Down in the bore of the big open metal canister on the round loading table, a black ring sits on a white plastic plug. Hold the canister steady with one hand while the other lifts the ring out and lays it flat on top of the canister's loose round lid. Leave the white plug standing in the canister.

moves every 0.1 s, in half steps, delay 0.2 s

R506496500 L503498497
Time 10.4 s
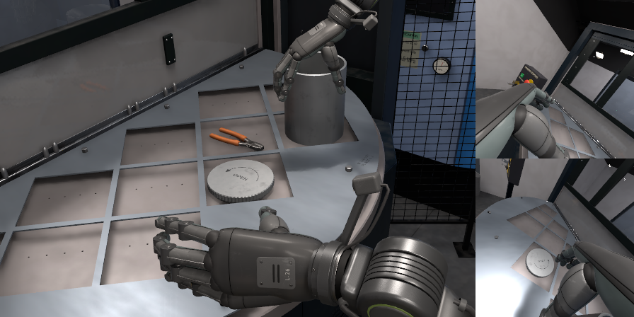C531 R536631531500600500400500492114t518487647i525624648m505625649r485625645l467623622e623536579 L488605384462531587593516534114t518513647i525376648m505376649r485375645l467377622e591656337

hold
R503494503502500501500
R501494508504500501500
R497494513507498501500
R494496516508496499500
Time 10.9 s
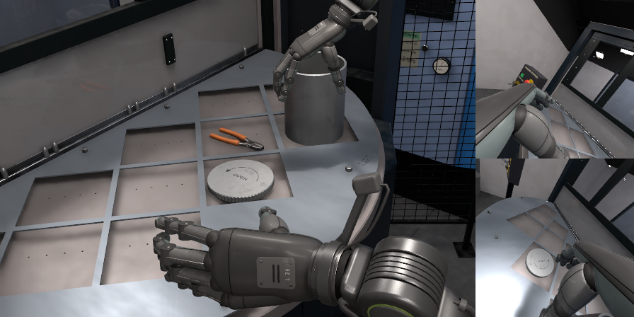C531 R536631531500600500400500492114t518487647i525624648m505625649r485625645l467623622e623537579 L488605384462531587593515534114t518513647i525376648m505376649r485375645l467377622e591656337

R494498513507494498500
R496502507507492495500
R497502500505490494500
R500502494504490495500
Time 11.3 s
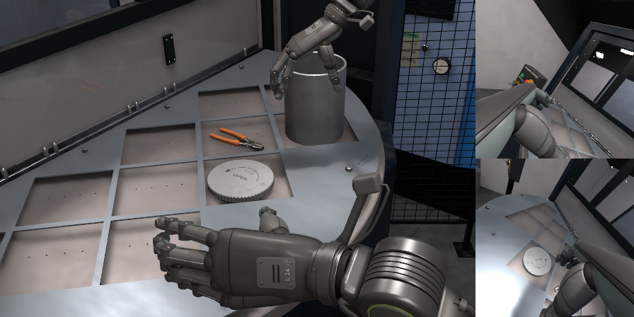C531 R534631534500600504401501489114t518487647i525624648m505625649r485625645l467623622e625544581 L488605384463531587593515534114t518513647i525376648m505376649r485375645l467377622e591656337

R501502496503492497500
hold
R504498498501498498500
hold
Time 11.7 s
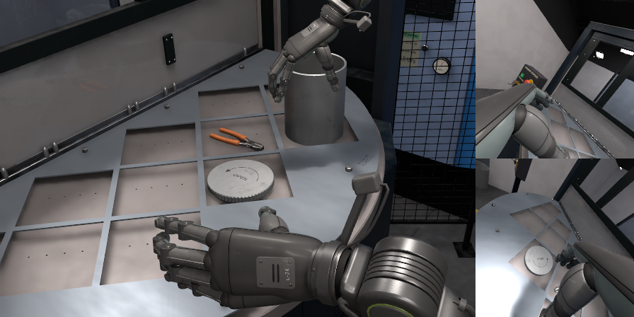C531 R533632534503600507401504484114t518487647i525624648m505625649r485625645l467623622e626556583 L488605384462531587593515534114t518513647i525376648m505376649r485375645l467377622e591656337

R504496498
hold
hold
hold
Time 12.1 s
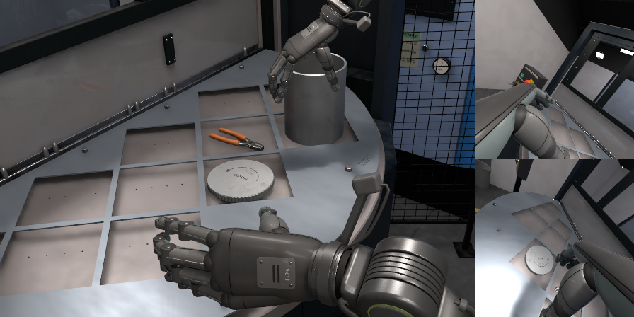C531 R534632534503600507401504484114t518487647i525624648m505625649r485625645l467623622e626558583 L488605383462531587593515534114t518513647i525376648m505376649r485375645l467377622e591656337

hold
R505494497
R508494497
hold
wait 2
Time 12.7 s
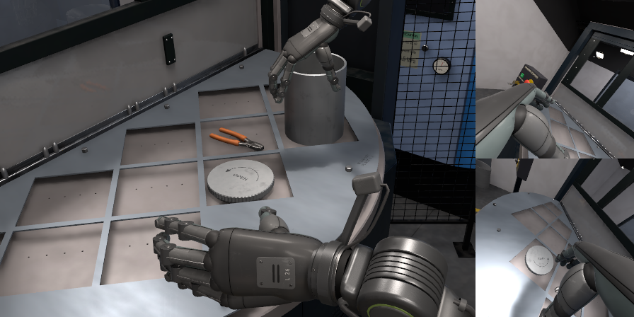C531 R534632533503600507401504484114t518487647i525624648m505625649r485625645l467623622e626557583 L488605384463531587593515534114t518513647i525376648m505376649r485375645l467377622e591656337

hold
Lt500501500i500499500
Lt500507497i500491496m500496498r500499499
Lt499517492i500483491m500486492r500491495l500496497
Lt501524485i500473481m500477484r500481488l498487490
Lt502523483i500475479m500477482r500473481l498482486
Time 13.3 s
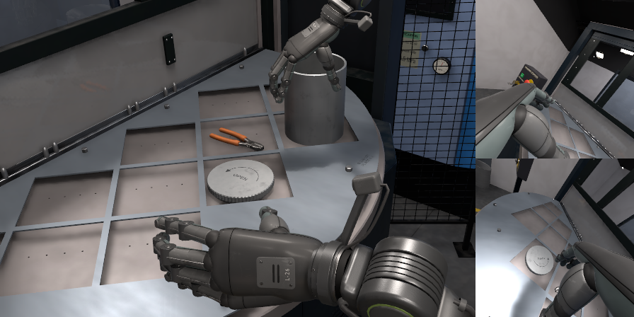C531 R534632533503600507401504484114t518487647i525624648m505625649r485625645l467623622e626556583 L488605384463531587593515534114t518514646i525375648m505375649r485375644l467377622e591656337

Lt497514487m500488488r500482486l498480483
Lt499507492m500492492r500493492l497483482
Lr500496495
Lt501501499l499496494
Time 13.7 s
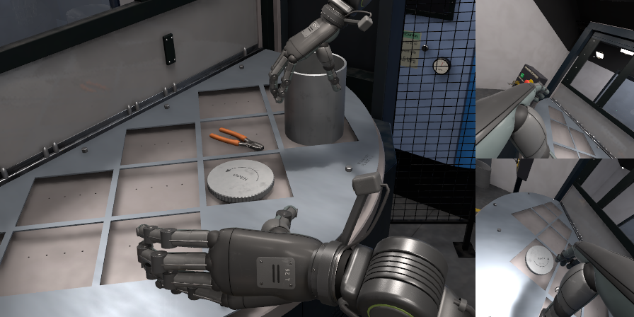C531 R534632533503600507401504484114t518487647i525624648m505625649r485625645l467623622e626556583 L488605383462531587593515534114t517543627i525347626m505349629r485348626l465358607e591656337

Rt500499500i500501500 Lt500500499l499497497
Rt500493497i500508496m500504498r500502499
Rt500483492i500518490m500513492r500509495l500504497
Rt500476485i500525483m500519487r500514491l498514490 Ll500499499
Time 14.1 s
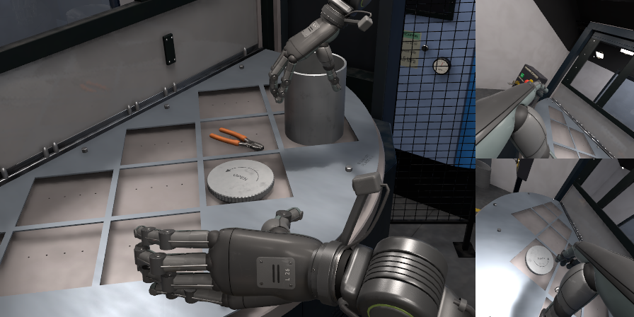C531 R534632533503600507401504484114t518487647i525624648m505625649r485625645l467623622e626556583 L488605384462531587593515534114t518544626i525346625m505345626r485345622l464352601e591656337

Rt501477482i500524481m500525480r500522484l498518486
Rt498487488i500514486m500517486r500521483l498519483
Rt500495494i500507491m500510491l498515484
Rt500498497r500507493
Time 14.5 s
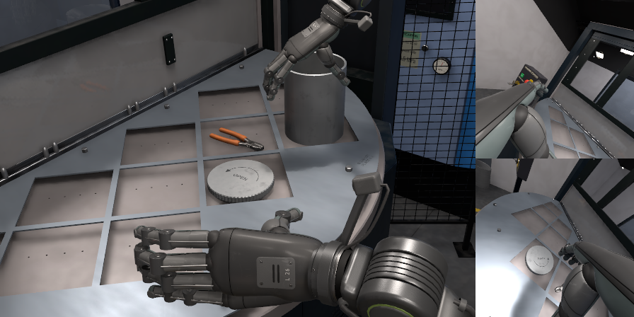C531 R534632533503600507401504484114t518462633i525647634m505645635r485641635l465635614e626556583 L488605384463531587593515534114t517543625i525346625m505345626r485345622l463350598e591656337

hold
R503496500500498500500t500503501i500495505m500496504r500495504l502495506
R503496500500494497500t500507505i500492508m500492507r500491508l503491511
R502498501498486496500t500509509i500489510m500490509r500489510l503489512
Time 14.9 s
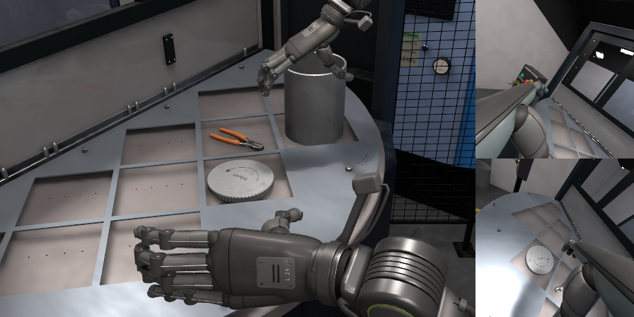C531 R534632533503600507401504484114t518456625i525654626m505655626r485655622l463649599e626556583 L488605384463531587593515534114t517543625i525346625m505345626r485345622l463350598e591656337

R500498506498478493500t500511509i500489509m500489509r500489509l501490509
R499498510498470490500t500511509i500489509m500489509r500489509l500490508
R495494517498464490500t500509506i500489508m500489508r500489508l500490508
R494490522498458490500t500506504i500489507m500489507r500489507l500490507
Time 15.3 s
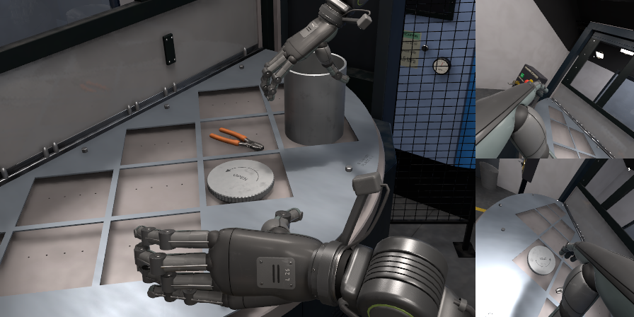C531 R534632534505600507403507478114t518466634i525642636m505644636r485643633l467637612e626556583 L488605383462531587593515534114t517543625i525346625m505345626r485345622l463350598e591656337

R493484532497454492500t500504501i500489506m500489506r500489506l501491506
R494480537495452493500t500503501i500489505m500489505r500489504l501491505
R496476547495452496500t500504502i500489503m500490503r500490502l500492504
R499474552494452498500t500507504i500489501m500490501r500490501l500494503
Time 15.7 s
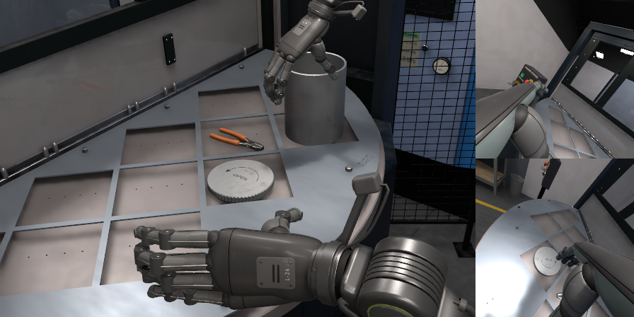C531 R533632537510599507411512456114t518477641i525629646m505630646r485629642l467624622e625558583 L488605384462531587593515534114t517543625i525346625m505345626r485345622l463350598e591656337

R504472562496452499500t500509505i500491500m500490500r500490500l500498501
R508472566497452500500t500510505i500492500m500490500r500490500
R514474571496452502500t500510503i500492500m500490500r500490500
R520476577497450503500t500510501i500490500m500489500r500490500
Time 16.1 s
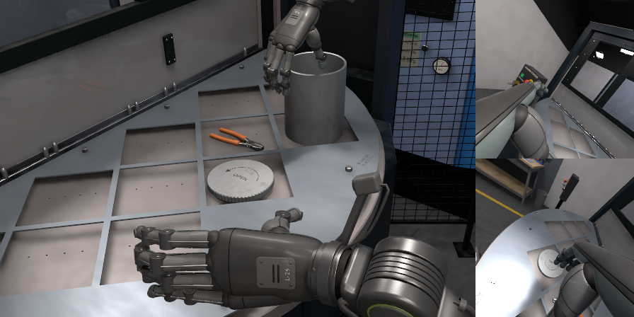C531 R532628546510599507426512433114t518484645i525614649m505616649r485615645l467616626e624556583 L488605384462531587593515534114t517543625i525346625m505345626r485345622l463350598e591656337

R526478582496450505500t500508500i500490500m500489500r500489500
R532482584496450505500t500507500i500489500m500489500r500489500
R540488588495452506500t500508500i500489500m500489500r500489500
R545494588496452507500t500510500i500495500m500495500r500495500
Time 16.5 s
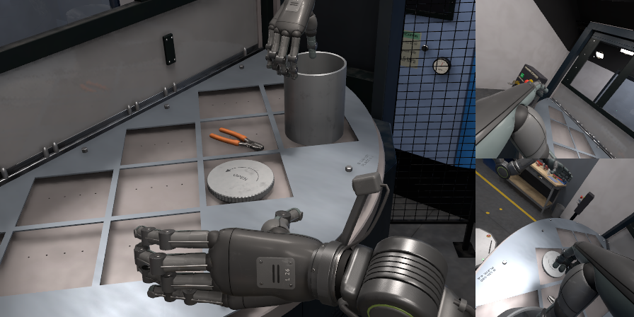C531 R533624558506600507448509415088t518497648i525602649m505602649r485602644l467616626e623555583 L488605383463531587593515534114t517543625i525346625m505345626r485345622l463350598e591656337

R552502589496454507500t500511500i500495500m500495500r500496500l500508496
R556510584496456507500t500511500m500497500
R557514577495462506500t500511500
R552516562496468505500t500504500i501500500m500500501l500501500
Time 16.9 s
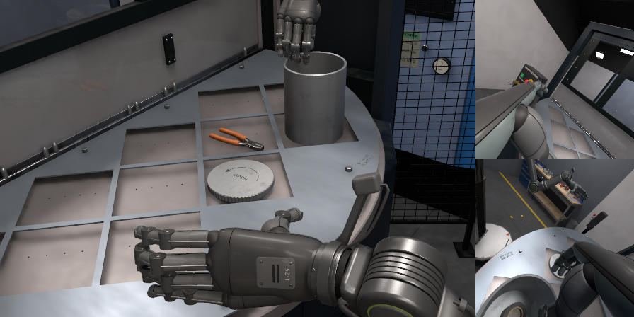C531 R539623573499600504472504404067t518508648i525592649m505593649r485592644l467618625e624556583 L488605384463531587593515534114t517543625i525346625m505345626r485345622l463350598e591656337

R544516547497476503500t500507500i500495500m500497500
R533512529499484502500t500499500i500499500m500499500
R521506516t500502500l500497502
R512502505501496498500t500502500i500501500l500495503
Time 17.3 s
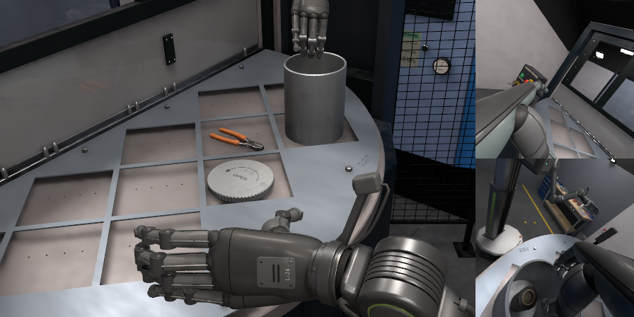C531 R546626584494600500491500400055t518517648i525589649m505590649r485591645l467623622e624560583 L488605384463531587593515534114t517543625i525346625m505345626r485345622l463350598e591656337

Rt501513498i500494499m500497499l500493504
Rt500501500i500501500m500501500l500501499
R505498497t499499500m500501500l500495502
Rl501476505
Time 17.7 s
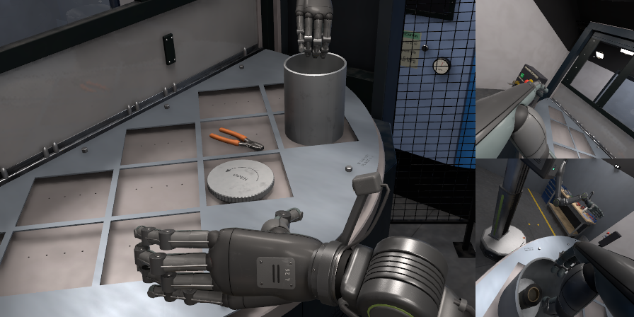C531 R548627587495600500495499400048t518522648i525587649m505589649r485591645l467618625e624562583 L488605383462531587593515534114t517543625i525346625m505345626r485345622l463350598e591656337

R505508497t500495500i500505500m500504500r500504500l501479505
R502522494t500492500i500508500m500508500r500507500l500491502
R501548493t500490500i500510500m500510500r500510500l500506500
R500568494t500489500i500511500m500511500r500510500
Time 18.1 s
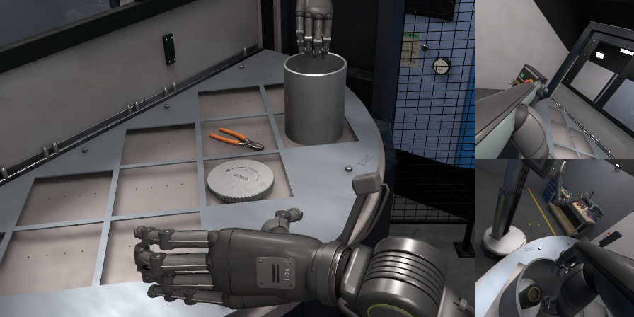C531 R548628587495600500495500400055t518519648i525592649m505592649r485593645l468597630e624563583 L488605384463531587593515534114t517543625i525346625m505345626r485345622l463350598e591656337

R500586494t500489500i500511500m500511500r500511500l500509499
R501594496t500489500i500511500m500511500r500511500l500509497
R503592497t500489500i500510500m500511500r500511500l500510497
R503582497t500489500i500510500m500510500r500510500l500508497
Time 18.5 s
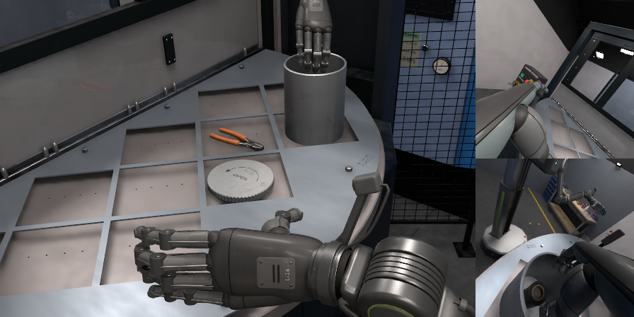C531 R548638586495600500495500400079t518508648i525604649m505604649r485605645l467606630e624572583 L488605384462531587593515534114t517543625i525346625m505345626r485345622l463350598e591656337

R504566495t500489500i500510500m500510500r500510500l500509496
R504550495t501485497i500507499m500513499r500509500l500508496
R504532495t502481495i500509497m500518497r500511498l500507496
R504518498t503474490i500511495m500518494r500511496l498513491
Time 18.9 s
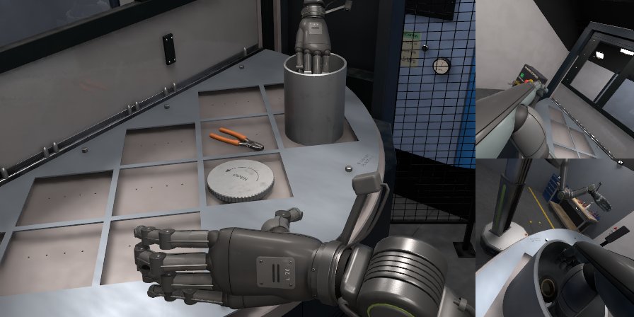C531 R548652586495600499495499400103t517497649i525619649m505615650r485619645l467617625e623585581 L488605384462531587593515534114t517543625i525346625m505345626r485345622l463350598e591656337

R503510500t503467485i500512494m501517492r500513493l498514491
R503508500t505461480i500511493m501523487r500513492l497520484 L501500498
R503504500t511452473i500512492m501530482r500518488l496524479
R503502500t510444467i500514489m500535476r499523483l496522480
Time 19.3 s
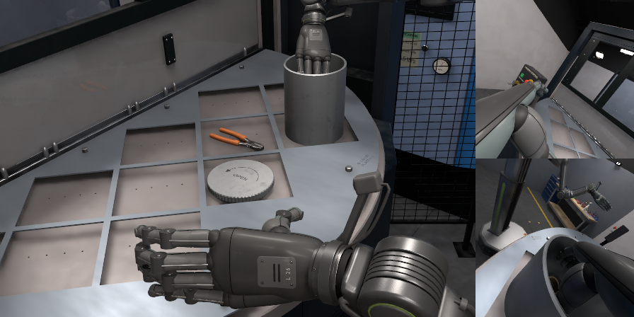C531 R548655587494600498494497400110t514499650i525630645m505624648r486627643l469623622e622589581 L488605384462531587593515534114t517543625i525346625m505345626r485345622l463350598e591656337

R503498500t507438461i500517486m500534477r499521484l494525473
R503496503t507432456i500519482m501535475r498525480l492527467
R502492504t510428454i502523478m501536473r498528476l493523471
R503490505t511427456i503523479m502535475r498526477 L502498494
